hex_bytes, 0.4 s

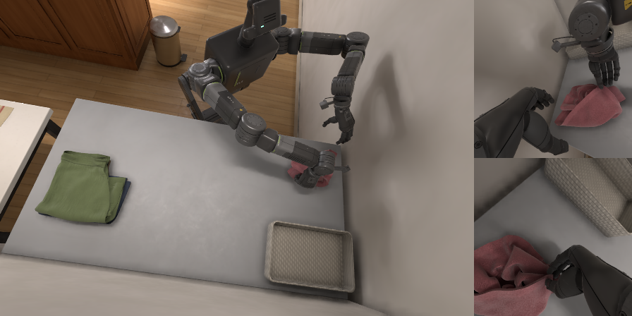R 437 971 320, 5 82 57, -7 57 -82, 7, tips 15 36 124, 21 58 125, 4 58 125, -12 55 122, -28 56 110. L 524 838 471, 0 100 0, -57 0 82, 81, tips 15 1 124, 21 -95 125, 4 -95 125, -12 -95 122, -28 -96 107. Base. Camera 1039, 11 92 37, 99 -12 0

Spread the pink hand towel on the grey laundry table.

8007DF80180B8057FEFFF8028528038007B08038007AF8028007C380180A7C3801800800800800800800281800800800800800800800800800800800800800800800800800800
